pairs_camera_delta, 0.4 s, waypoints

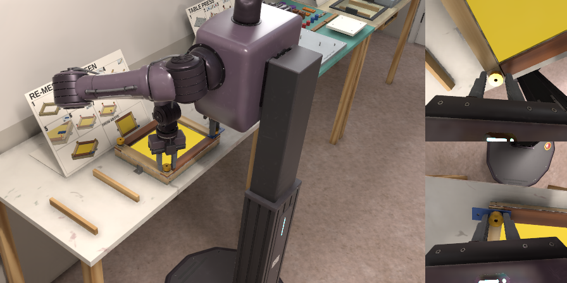R 7 -43 1809, -6 79 61, -43 53 -73, 27. L -150 77 1631, -7 79 61, 93 -17 33, 35. Base. Camera 1131, 7 -79 -61

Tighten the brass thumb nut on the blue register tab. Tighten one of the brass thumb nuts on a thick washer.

R: position x=+0 y=+1 z=-1 rotation rx=-0.1 ry=+0.1 rz=+0.0 grip=-26 | L: position x=+0 y=+1 z=+0 rotation rx=+3.5 ry=-37.2 rz=-28.3 | base forward=+0 left=+0 turn_left=+0.0
